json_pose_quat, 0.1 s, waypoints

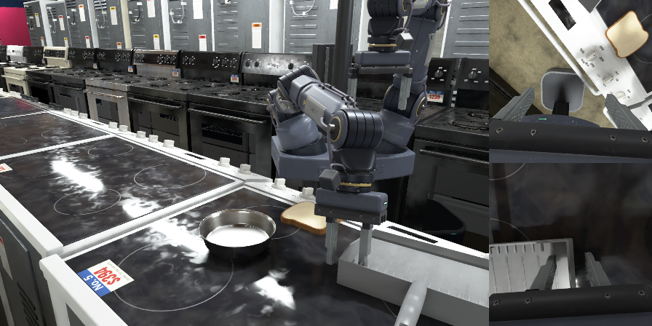R 756 -200 26, 27 -7 -96, -58 -81 -10, 44. L 443 -49 236, 0 0 -100, 0 -100 0, 110. Camera 1295 -395 394, -94 4 -33, 4 100 -1
{"right": {"position": [0.756, -0.200, 0.026], "rotation": [0.009, -0.940, 0.312, -0.139], "gripper": 0.044}, "left": {"position": [0.443, -0.049, 0.236], "rotation": [0.001, -1.000, 0.000, 0.001], "gripper": 0.110}}

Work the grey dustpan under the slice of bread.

{"right": {"position": [0.757, -0.200, 0.026], "rotation": [0.009, -0.940, 0.311, -0.140]}}
